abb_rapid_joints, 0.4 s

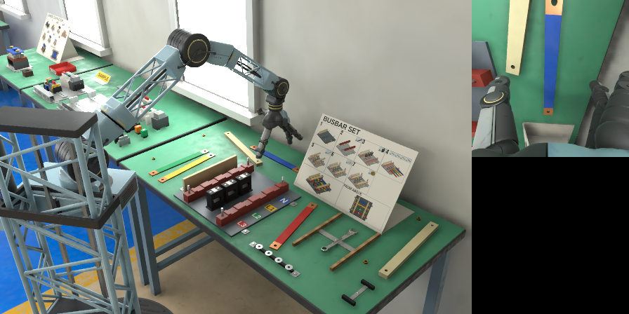R joints 39 54 1 74 -1 53 -2, 703 -508 61, 0 0 -100, 81 -59 0, 152, tips 0 -92 176, 30 124 158, 0 90 178, -30 123 158. Torso joints 480. Base. Camera -1123 -823 1066, 84 23 -49, 24 -97 -4
MoveAbsJ [38.9,53.5,1.0,73.7,-0.8,53.0,-1.7], vmax, fine, tool0;
g_MoveTo 152.3;
Set_thumb [0.0,-92.5,176.4];
Set_index [30.3,124.1,157.6];
Set_middle [0.0,89.9,178.3];
Set_ring [-30.3,123.1,158.5];
Set_torso [480.4];
Set_base [0.0,0.0,0.0];

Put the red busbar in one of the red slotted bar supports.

MoveAbsJ [38.1,45.8,-2.8,83.4,2.8,50.9,9.9], vmax, fine, tool0;
g_MoveTo 130.7;
Set_thumb [0.0,-77.0,175.7];
Set_index [30.3,124.6,157.2];
Set_middle [0.0,74.6,177.7];
Set_ring [-30.3,125.0,156.3];
